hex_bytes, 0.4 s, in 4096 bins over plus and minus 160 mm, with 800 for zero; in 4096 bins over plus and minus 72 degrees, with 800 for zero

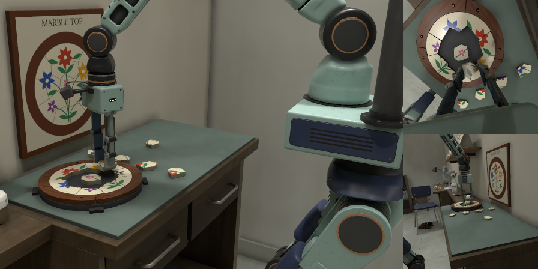R -225 394 1018, 0 100 1, -66 -1 75, 41. Base. Camera 468, 1 31 95, 100 -4 0

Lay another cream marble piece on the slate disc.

84E7F881A7FC8057D8BED800800800
